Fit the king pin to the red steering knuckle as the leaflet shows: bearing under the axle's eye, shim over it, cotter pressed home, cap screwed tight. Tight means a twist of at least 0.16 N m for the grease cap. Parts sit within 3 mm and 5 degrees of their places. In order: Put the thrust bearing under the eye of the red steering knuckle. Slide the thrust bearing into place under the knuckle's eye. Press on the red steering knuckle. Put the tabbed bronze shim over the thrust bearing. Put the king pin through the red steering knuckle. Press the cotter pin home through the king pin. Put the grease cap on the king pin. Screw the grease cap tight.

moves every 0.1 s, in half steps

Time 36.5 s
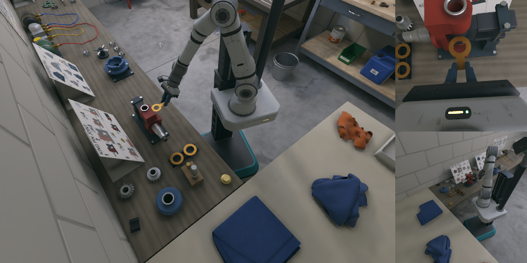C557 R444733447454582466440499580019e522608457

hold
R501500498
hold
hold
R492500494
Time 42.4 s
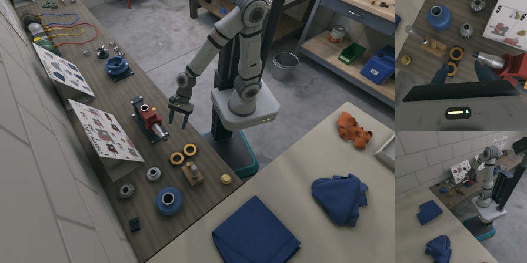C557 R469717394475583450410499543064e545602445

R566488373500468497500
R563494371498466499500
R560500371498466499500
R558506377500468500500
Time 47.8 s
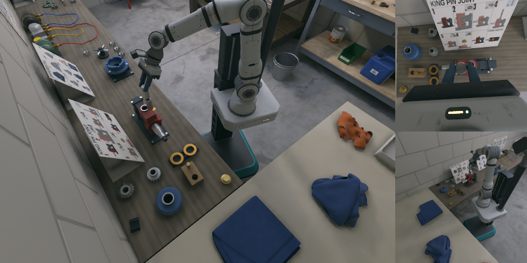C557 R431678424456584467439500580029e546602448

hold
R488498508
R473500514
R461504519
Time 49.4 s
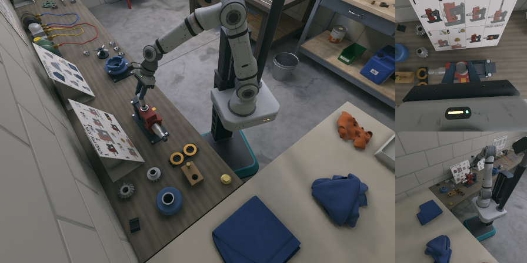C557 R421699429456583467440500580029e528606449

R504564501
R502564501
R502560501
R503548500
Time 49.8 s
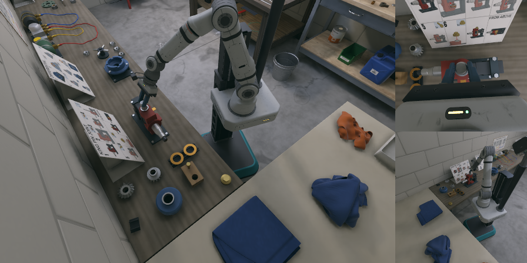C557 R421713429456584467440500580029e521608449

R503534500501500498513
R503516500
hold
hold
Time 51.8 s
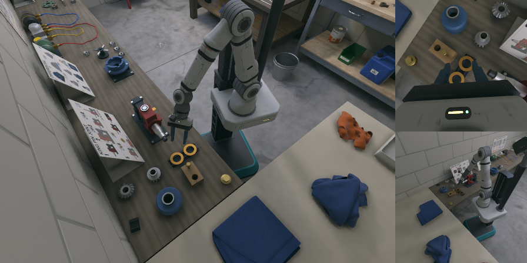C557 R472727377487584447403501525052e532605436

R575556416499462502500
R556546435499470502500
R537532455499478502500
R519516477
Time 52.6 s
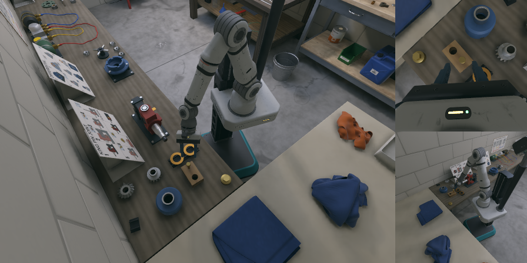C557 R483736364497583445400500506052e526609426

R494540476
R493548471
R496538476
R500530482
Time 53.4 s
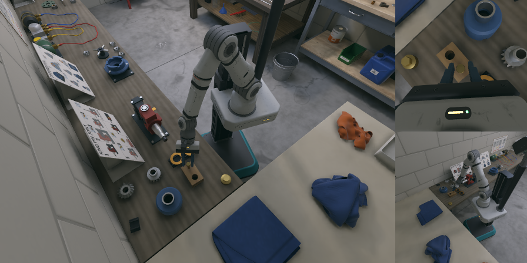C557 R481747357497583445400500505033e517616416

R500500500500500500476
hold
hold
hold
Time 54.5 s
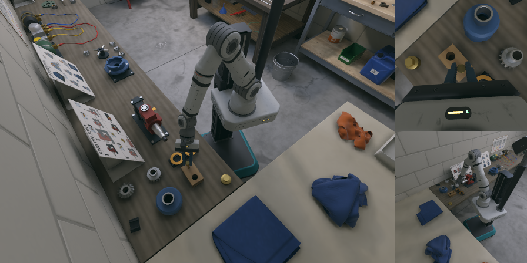C557 R481742357497583445400500505021e521614419

R502416504498504496500
R499428517496522486500
R498444537492542472500
R497460554489556463500
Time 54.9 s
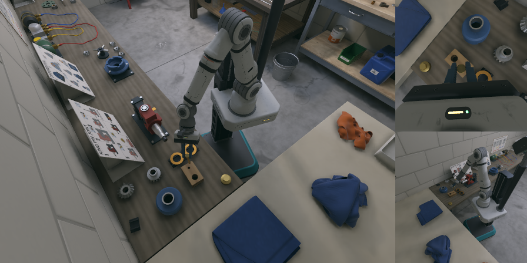C557 R481727361497582443402510520021e531607429

R496470564489564460500
R492482569489568457500
R488488571489568457500
R484496573489568457500
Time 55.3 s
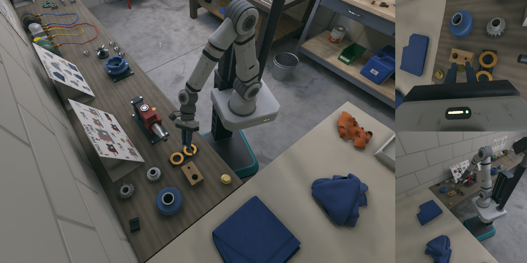C557 R480723375493578438429539558021e536604437

R483502574489566457500
R480506577489566457500
R477510577487566456500
R477512577487568456500
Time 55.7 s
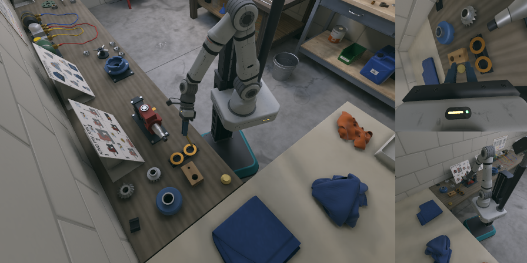C557 R476724390486575435477561576021e536604443

R477516577486568457500
R476518576486566457500
R475520578483566458500
R473520576480566458500
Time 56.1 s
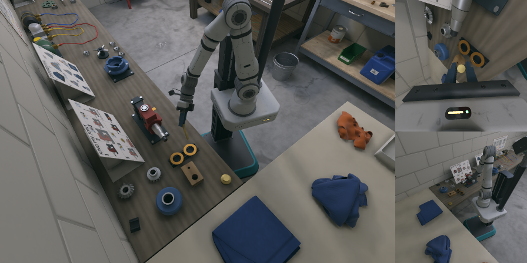C557 R472727407478573435532568566021e532605447

R473520576479566459500
R473522576478566458500
R473524576478564458500
R470524574475564458500
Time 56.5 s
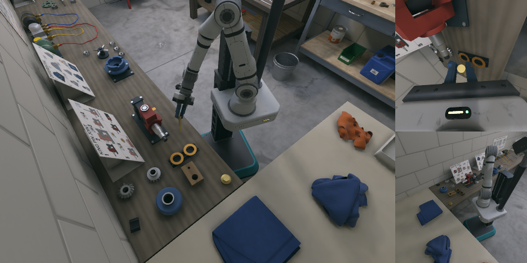C557 R467732423469570435575560529021e524607454

R470522571472564461500
R470522571469564462500
R468522570468564460500
R465522567467562462500
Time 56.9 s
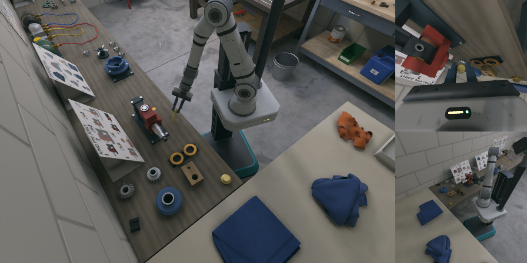C557 R461737438459565437590537479021e516612464

R465522562464560462500
R461518556460560464500
R460516548458558466500
R458510535459550468500
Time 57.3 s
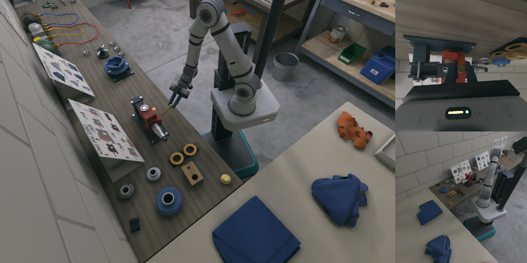C557 R453741450448559439577502437021e509618473

R462506523463542472500
R470502514471530479500
R481500507480520486500
R489498504489510494500
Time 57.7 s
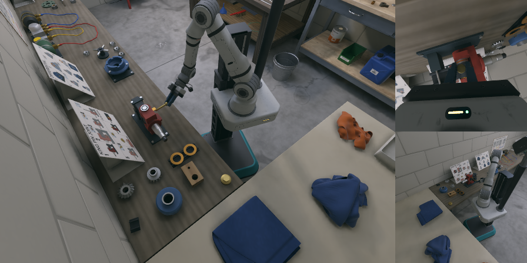C557 R447742453443554439560476423021e505621477

hold
hold
hold
hold
R492502491503500500500
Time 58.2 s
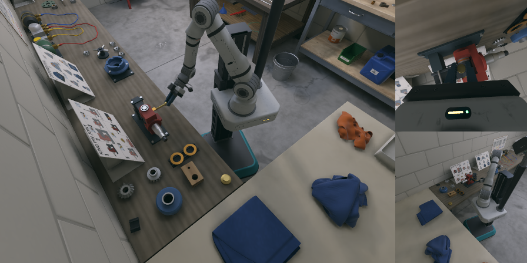C557 R446742454442554439558474423021e505621477

R486504483504500498500
R481502482
R482500485
R480500486
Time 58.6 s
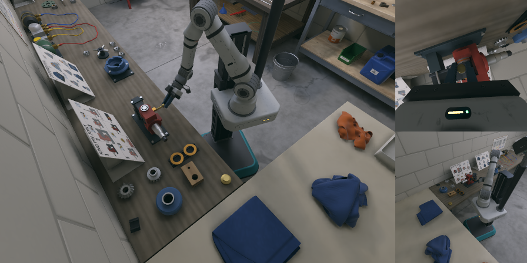C557 R442742450443555440558475422021e503622474

R477500481
R474498478
R474498478
R476498482
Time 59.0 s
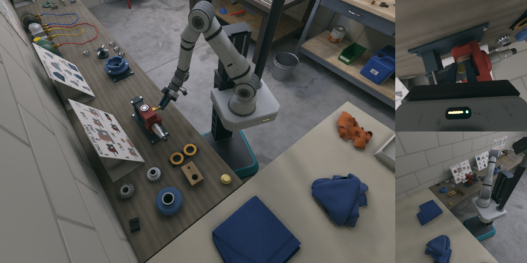C557 R437742446443555440558475422021e501622471

R482500485
R483500486
R482500485
R478500482
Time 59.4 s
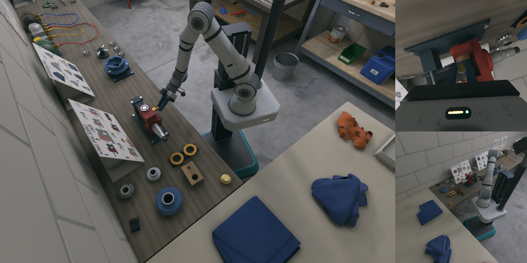C557 R435742444443556440558475422021e500623469

R474500478
R474500478
R477500481
hold
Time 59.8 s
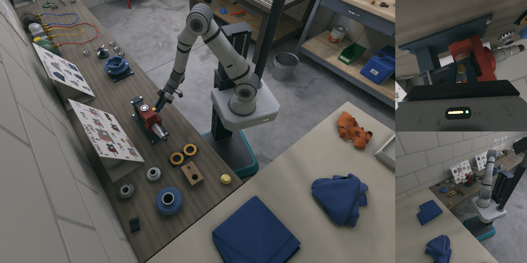C557 R431742442443556440558475422021e498623467

R488500490
hold
hold
R488500490
R485500487
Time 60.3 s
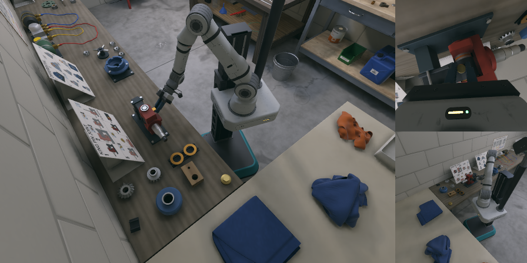C557 R431742441443556440558475422021e498623467

R482500485
R482500485
R482500485
R483500486
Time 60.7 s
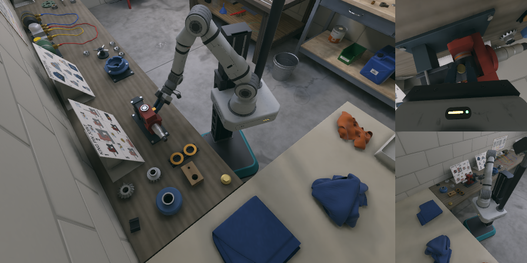C557 R429742440443556440558475422021e497624466

R486500489
hold
R492500494
R497500497
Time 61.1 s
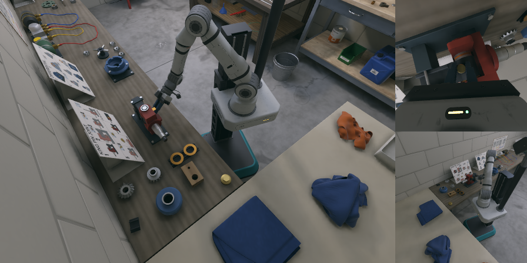C557 R428742440443556440558475422021e497624465

R500500500
R505500504
hold
hold
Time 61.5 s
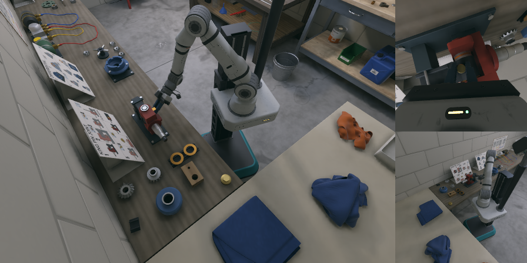C557 R428742440443555439558475422021e497624466

R502498501
hold
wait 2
R502500501500500500510
hold
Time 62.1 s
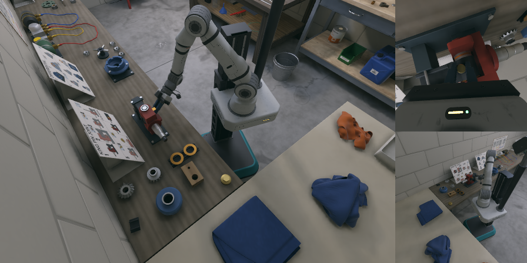C557 R429742440443555440558475422024e497624466

hold
hold
R502498501500500500505
R521490512500498500500
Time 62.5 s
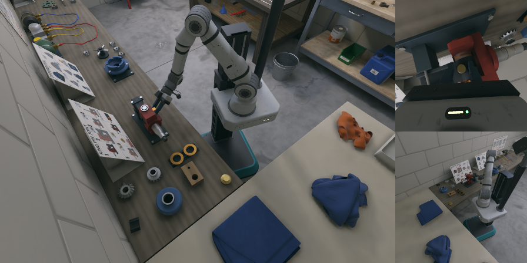C557 R429742440443555440558475422036e497624466

R544478526503496503540
R568470518514480509540
R582468492527460517534
R586470465535444524500
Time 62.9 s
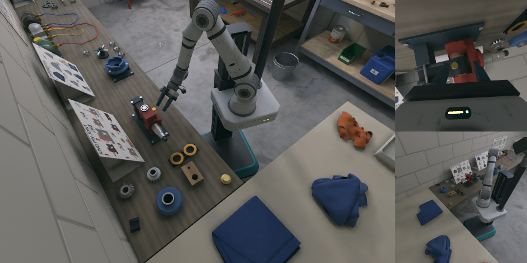C557 R441737442448558438569486429062e506617467

R587474448538436526500
R588478438535430527500
R585482432532428527500
R583484431530426527500
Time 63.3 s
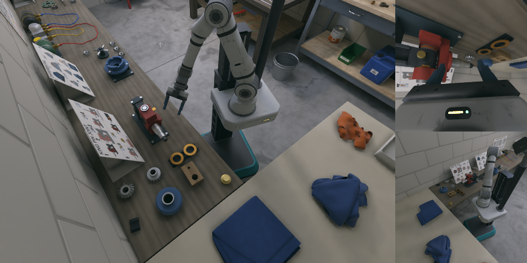C557 R458732430467567433594515468078e518610459

R581488430528426529500
R580490429525426529500
R579492430521426528500
R576494433518424528500
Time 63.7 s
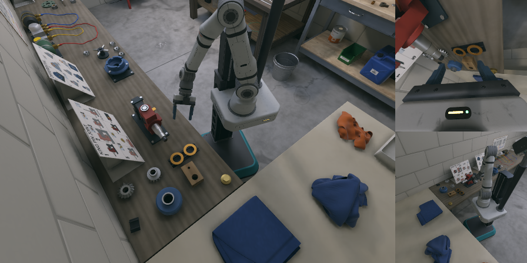C557 R474730415487575435591536523078e529606451

R574496436517424527500
R572498438515424526500
R570500441512422526500
R566502445511422527500
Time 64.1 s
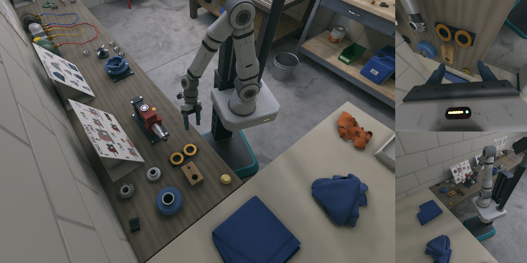C557 R489730402506582443556545569078e536604445

R563502449510422526500
R562504450507424526500
R559506450505422525500
R555508452504422524500
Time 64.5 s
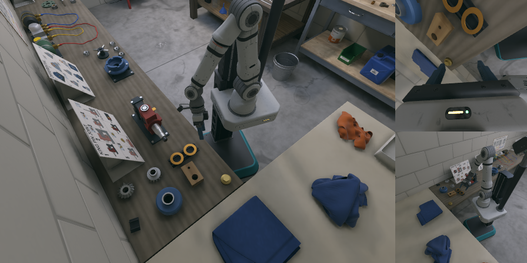C557 R502731391518588455502545589078e540603440

R551508451504422524500
R548510451504422524500
R545512452502422523500
R542514452501422521500
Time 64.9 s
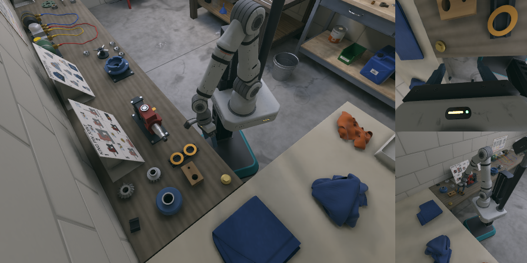C557 R512733381523593470447537576078e540604434

R538516451499422523500
R536518450499420523500
R535520448499420520500
R532524446499422520500
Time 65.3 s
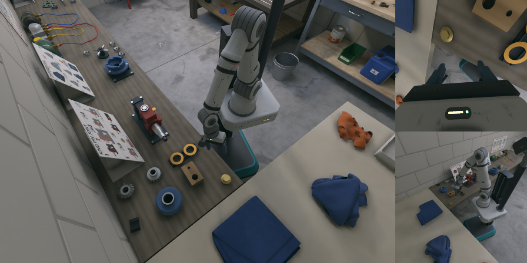C557 R519737370521596484409525534078e540606424

R530528445499422520500
R529530446499420520500
R527534445499420517500
R525538445499420517500
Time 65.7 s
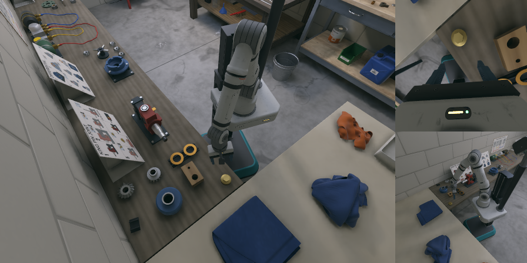C557 R525743359513599494403512479078e541610412

R525542445499422517500
R521542450500426516500
R517542457501434514500
R512534466502450510500
